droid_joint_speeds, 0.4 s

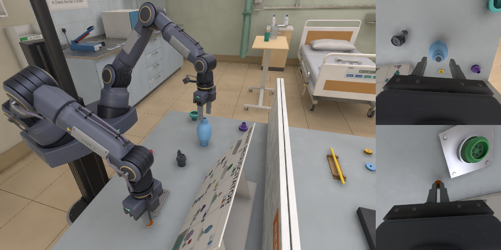R joints -4 63 -1 62 -23 58 13, 619 -159 47, 0 -1 -100, -5 100 -1, 7. L joints 3 34 -5 84 -20 61 6, 523 295 168, 0 0 -100, -6 100 0, 58. Torso joints 533. Base. Camera 967 -387 625, -53 66 -53, 80 60 -3

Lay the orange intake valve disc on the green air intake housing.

[-0.32, -0.38, -0.01, 0.57, 0.00, -0.08, 0.32, 0.93, 0.00, 0.00, 0.00, 0.00, 0.00, 0.00, 0.00, 0.48, 0.000, 0.000, 0.000, 0.000]
